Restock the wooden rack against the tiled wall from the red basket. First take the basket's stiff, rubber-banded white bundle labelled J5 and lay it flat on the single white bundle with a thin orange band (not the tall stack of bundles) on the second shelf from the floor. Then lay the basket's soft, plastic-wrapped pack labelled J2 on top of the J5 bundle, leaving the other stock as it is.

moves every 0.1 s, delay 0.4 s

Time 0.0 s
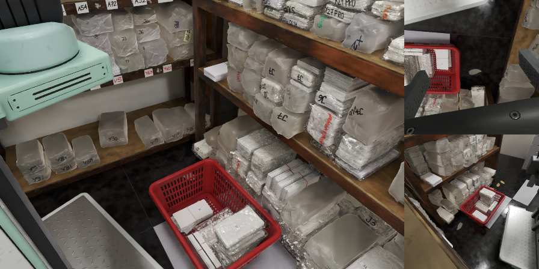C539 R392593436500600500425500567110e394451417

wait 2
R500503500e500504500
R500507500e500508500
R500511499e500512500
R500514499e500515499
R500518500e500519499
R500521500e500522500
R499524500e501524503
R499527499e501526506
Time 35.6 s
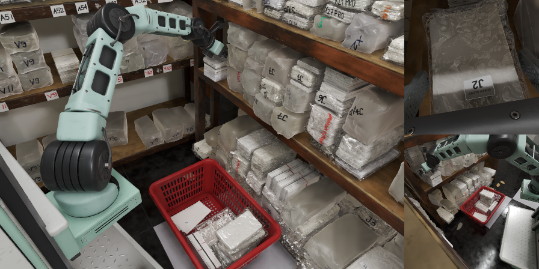C539 R527619531561566543557500418110e438560443

R468496478
R462496474
R462495472
R458495471
R457495470
R456496469
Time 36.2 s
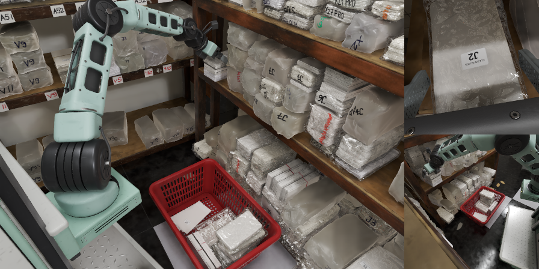C539 R519618525561566544557500418110e429553438

R460496471
R470497479
R480497486
R491498493
hold
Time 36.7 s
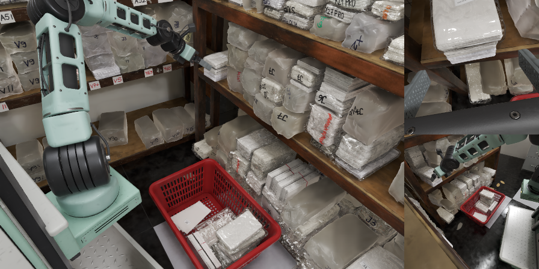C539 R498616510561566544558501418110e410542426

hold
hold
hold
hold
hold
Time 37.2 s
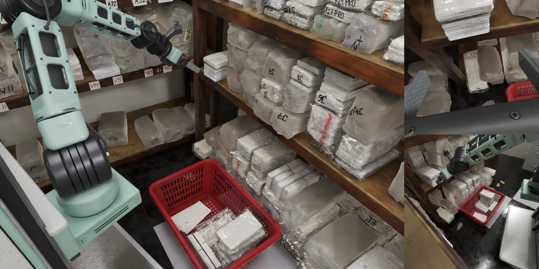C539 R488615504562566543557500418110e402540420

hold
hold
hold
hold
hold
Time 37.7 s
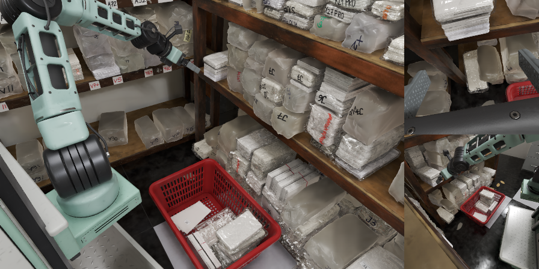C539 R489615504562566543557500418110e402540420

hold
hold
hold
hold
hold
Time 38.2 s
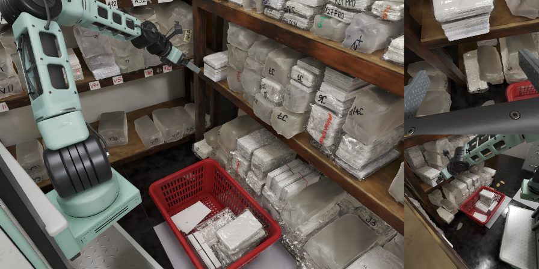C539 R489615504562566543557500418110e402540420

done
